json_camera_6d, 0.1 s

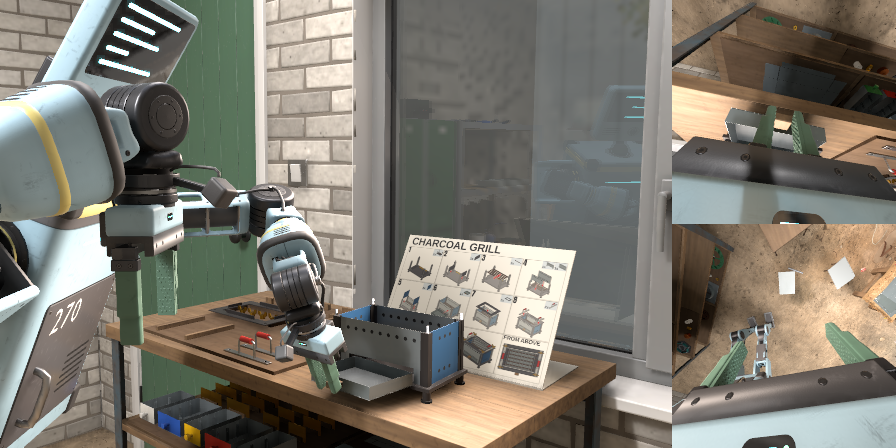R -195 98 716, 1 99 11, -4 11 -99, 110. L -15 291 1240, 27 88 40, -74 -8 67, 23. Base. Camera 482, 0 -99 -11
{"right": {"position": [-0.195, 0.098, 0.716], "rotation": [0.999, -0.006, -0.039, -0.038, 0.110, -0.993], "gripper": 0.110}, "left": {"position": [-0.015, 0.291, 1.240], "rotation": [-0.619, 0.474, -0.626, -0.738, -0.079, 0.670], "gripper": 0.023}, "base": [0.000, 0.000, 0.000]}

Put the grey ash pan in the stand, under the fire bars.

{"right": {"position": [-0.195, 0.098, 0.716], "rotation": [0.999, -0.006, -0.039, -0.038, 0.110, -0.993], "gripper": 0.110}, "left": {"position": [-0.019, 0.291, 1.245], "rotation": [-0.617, 0.469, -0.631, -0.743, -0.085, 0.664], "gripper": 0.000}, "base": [0.000, 0.000, 0.000]}
